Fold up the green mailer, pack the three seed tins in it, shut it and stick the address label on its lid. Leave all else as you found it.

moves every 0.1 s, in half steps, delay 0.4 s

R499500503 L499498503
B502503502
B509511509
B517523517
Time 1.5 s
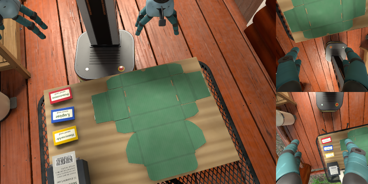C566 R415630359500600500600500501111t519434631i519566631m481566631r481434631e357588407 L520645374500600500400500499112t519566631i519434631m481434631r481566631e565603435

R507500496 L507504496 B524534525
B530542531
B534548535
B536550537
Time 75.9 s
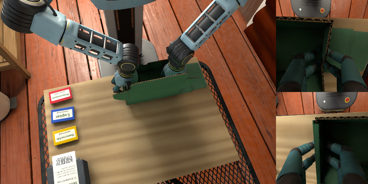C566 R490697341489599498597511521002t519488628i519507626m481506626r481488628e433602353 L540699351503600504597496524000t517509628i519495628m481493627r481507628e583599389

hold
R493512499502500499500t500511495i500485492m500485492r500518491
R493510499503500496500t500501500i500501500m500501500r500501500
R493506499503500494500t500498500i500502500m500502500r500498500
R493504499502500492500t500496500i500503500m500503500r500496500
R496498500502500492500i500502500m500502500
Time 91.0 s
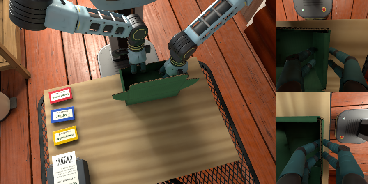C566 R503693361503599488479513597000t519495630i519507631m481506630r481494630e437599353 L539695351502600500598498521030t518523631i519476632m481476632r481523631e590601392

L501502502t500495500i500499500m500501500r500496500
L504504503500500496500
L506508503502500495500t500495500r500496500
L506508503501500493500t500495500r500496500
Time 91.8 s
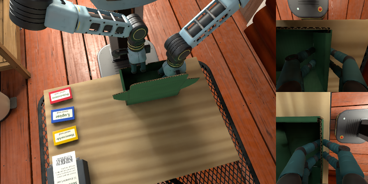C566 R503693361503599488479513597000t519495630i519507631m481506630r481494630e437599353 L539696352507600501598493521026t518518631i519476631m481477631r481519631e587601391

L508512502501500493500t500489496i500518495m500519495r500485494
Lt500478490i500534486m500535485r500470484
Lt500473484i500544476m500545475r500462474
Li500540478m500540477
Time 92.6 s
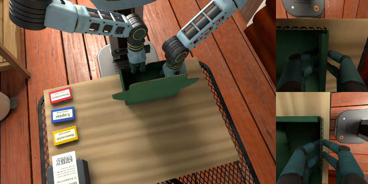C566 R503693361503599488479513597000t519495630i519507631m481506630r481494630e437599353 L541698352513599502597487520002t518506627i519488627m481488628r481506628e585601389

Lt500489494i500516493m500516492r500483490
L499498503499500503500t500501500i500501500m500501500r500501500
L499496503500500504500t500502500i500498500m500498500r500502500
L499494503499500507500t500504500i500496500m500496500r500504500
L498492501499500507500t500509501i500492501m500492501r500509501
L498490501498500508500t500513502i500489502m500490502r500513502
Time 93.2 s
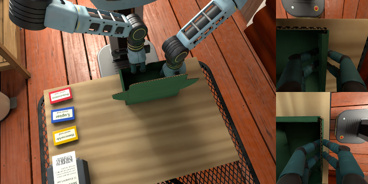C566 R503693361503599488479513597000t519495630i519507631m481506630r481494630e437599353 L541698352513599502597487520003t518506628i519487628m481487628r481506628e585601389

Rt500523485r500537468 L499474503498500508500t500510502i500493502m500494502
L499448503497500511500i500499502m500499502
L499422503497500511500i500501501m500501501
L501408502497500511500
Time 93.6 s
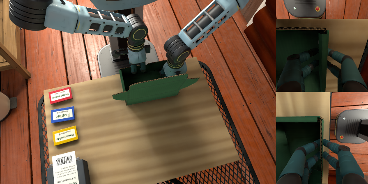C566 R503693361503599488479513597000t519495630i519507631m481506630r481494630e437599353 L541698352510599502597490520013t518512629i519483628m481483628r481512629e586601390

L512422505498500513500
L530452509499500514500
L537486510499500512500
L529512507499500507500m500499500
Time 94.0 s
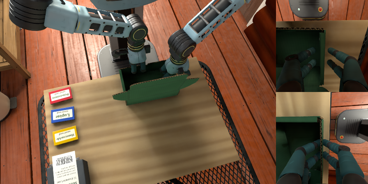C566 R503693361503599488479513597000t519495630i519507630m481506630r481494630e437599353 L541690352504600500598496521028t518522631i519477631m481478631r481522630e591599394

L515524503
L504524503
L499518503e494502494
L499518503
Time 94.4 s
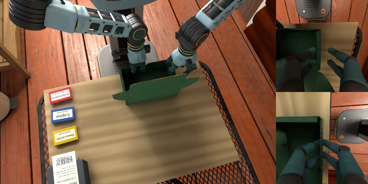C566 R503693361503599488479513597000t519495630i519507630m481506630r481494630e437599353 L544681353496600499598504521028t518522631i519477631m481478631r481522631e598597402

L501520502i500500501m500500501
L501518502
hold
Li500499502
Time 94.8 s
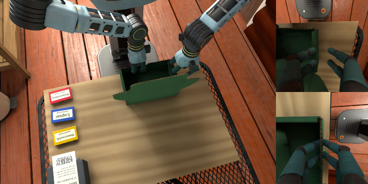C566 R503693361503599488479513597000t519494630i519507630m481506630r481494630e437599353 L546684353495600498598506521028t518522631i519478630m481478630r481522631e600599403

Lm500499502
hold
R498498496 L502514499
R500498479 L505506484503498496500
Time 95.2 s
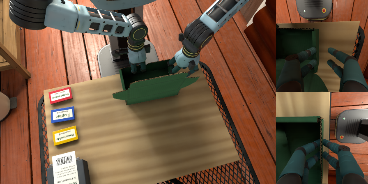C566 R503693361503599488479513597000t519494630i519507630m481506630r481494630e437600353 L546684353494600498598506520028t518522631i519478630m481478630r481522631e599599403

R503496460 L506496465
R507498444 L507480446501496497500i500499502
R505498438499498498500 L506466440m500499501
R505498441 L506466443i500501500
R503496442 L505476445499498498500i500501499m500500499
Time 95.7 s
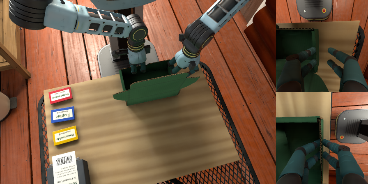C566 R503692360503599488479513597000t519494630i519506630m481507630r481494630e437600353 L546684352494600499598507521028t518522631i519477631m481478631r481522631e599599403

R505498441497498499500 L505490445m500501499
R506498443 L506498447i500500499
R503498460 L504500461
L501500481497498499500
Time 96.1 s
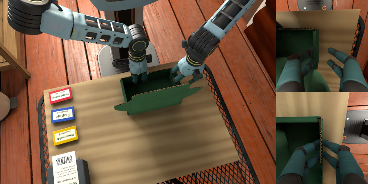C566 R504692349503599488478512597000t519494630i519507630m481506630r481494630e435602353 L548680342494600499597506522029t518522631i519477632m481476632r481522631e596599399

R500498496
hold
hold
hold
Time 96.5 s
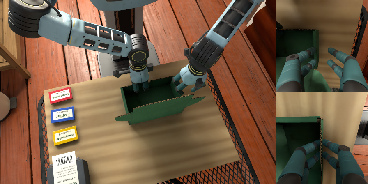C566 R505692341503599488477513597000t519494630i519507630m481506630r481494630e435604352 L549679333495600500597505523028t518522631i519477631m481477631r481522631e593601395

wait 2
L501498502
hold
R501500502
hold
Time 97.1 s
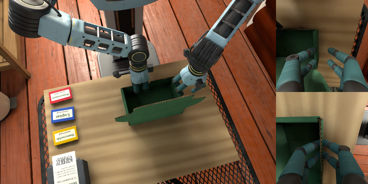C566 R505692340503599487477513596000t519494630i519507630m481506630r481494630e435604352 L548679333495600498597505523028t518522631i519477631m481477631r481522631e592601395

hold
R499498503
hold
R499498503500500500500t500513494i500479488m500480489r500522487 L506490506501500502500
R499496503t500499500i500499500m500501500r500499500 L517470511500500504500
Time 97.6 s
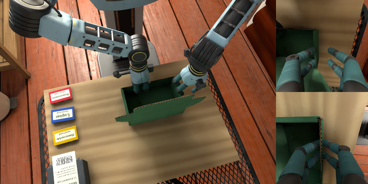C566 R505692340503599487477513596000t519494630i519507630m481506630r481494630e435604352 L549679333495600498597505523028t518522631i519477631m481477631r481522631e592601395

Rt500498500i500502500m500502500r500498500 L536456521499500507500
R499494503t500496500i500504500m500504500r500496500 L556452533497500511500
R499478503t500490500i500510500m500510500r500490500 L573456543497502515500
R498448501t500476500i500524500m500523500r500476500e490474510 L582460547498502517500
R490426498502504499500t500469500i500532500m500532500r500468500 L569468540499502514500
R472420494503516501500t500466500i500535500m500535500r500465500 L543480525
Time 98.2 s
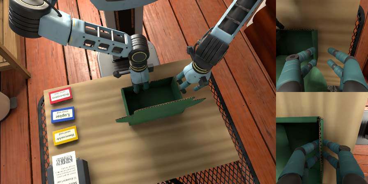C566 R505692340503599488477513596000t519492631i519508631m481509631r481492631e435604352 L551675334493600498597507523028t518522631i519477631m481477631r481522631e595600398

R439436487506536499500t500478500
R399458477511558499500
R369476468515576499500
R353486467515586499500
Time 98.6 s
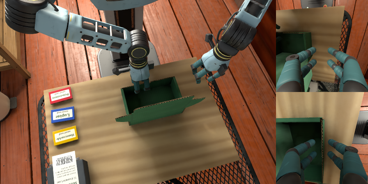C566 R505685340503599487478513597042t519470631i519528632m481528631r481472632e433601353 L564669341484599496596516522028t518522631i519477631m481477631r481522631e607602411

R348492470515590499500e385512543
R347498477513590500500e379534549
R348508486512586501500e379560553
R349522497507580501500e379582562
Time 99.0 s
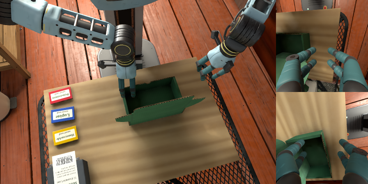C566 R492677337502600492505508600087t519448631i519552631m481552631r481448631e419598357 L566668342483598496596518522028t518522631i519477631m481477631r481522631e608602413

R346532505504576503500e386590575
R347536511502576504500e397590587
R346536512502576504500e411586597
R346536514502576504500
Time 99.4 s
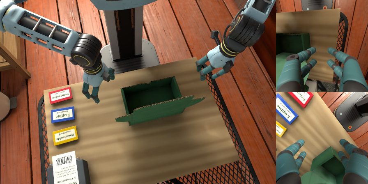C566 R467676333502600499553500585088t519448631i519553631m481553631r481448631e398603365 L566668342483598497596518522028t518522631i519477631m481477631r481522631e608602413

R372532511500562504500
R421520508500538504500
hold
R490502503
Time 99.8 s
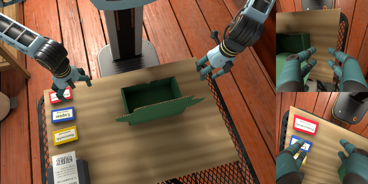C566 R441681334502600500584498554088t519448631i519553631m481553631r481448631e379618380 L566668342483598497596517522028t518522631i519477631m481477631r481522631e608602413

hold
hold
R498528501500502500500t500493500i500506500m500506500r500494500
R496554502r500493500
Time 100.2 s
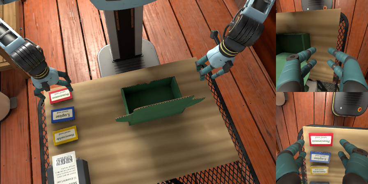C566 R425685335501600500596499529088t519448631i519553631m481553631r481448631e373626392 L566667342483598497596517522028t518522631i519477631m481477631r481522631e608602413

R496568500498502501500
R498562501
R498550501m500501500
R499540503
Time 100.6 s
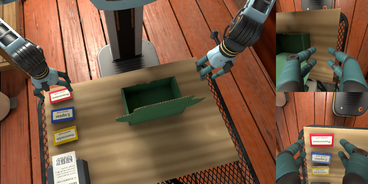C566 R425686335500600500596500529091t519446631i519554631m481554631r481447631e373626392 L566668342483598497596517522028t518522631i519477631m481477631r481522631e608602413

R499526503
R501512502
hold
hold
